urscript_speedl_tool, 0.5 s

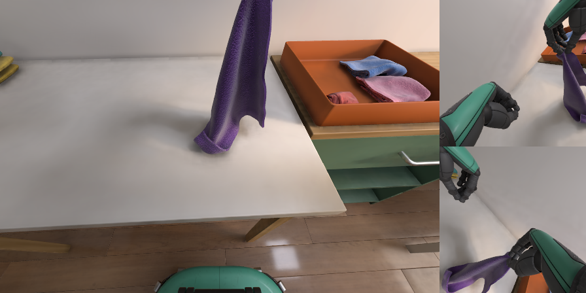R 46 25 262, -7 98 16, -36 -17 92, 0, tips 14 39 124, 17 56 125, 4 53 126, -13 48 122, -27 50 109. L -163 26 255, 7 98 17, -31 19 -93, 0, tips 14 -43 123, 22 -52 125, 4 -50 125, -12 -50 121, -28 -52 109. Base. Head 0 32. Camera 1087, 0 80 59, 100 0 0

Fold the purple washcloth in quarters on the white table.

speedl(in_tool([0.000, 0.000, 0.000, 0.00, 0.00, 0.00]), a=5) # right
rq_move(255) # right
set_thumb([0.000, 0.000, 0.000]) # right
set_index([0.000, 0.000, 0.000]) # right
set_middle([0.000, 0.000, 0.000]) # right
set_ring([0.000, 0.000, 0.000]) # right
set_little([0.000, 0.000, 0.000]) # right
speedl(in_tool([0.000, 0.000, 0.000, 0.00, 0.00, 0.00]), a=5) # left
rq_move(255) # left
set_thumb([0.000, 0.000, 0.000]) # left
set_index([0.000, 0.000, 0.000]) # left
set_middle([0.000, 0.000, 0.000]) # left
set_ring([0.000, 0.000, 0.000]) # left
set_little([0.000, 0.000, 0.000]) # left
set_base([0.000, 0.000, 0.000])
set_head([0.00, 0.00])
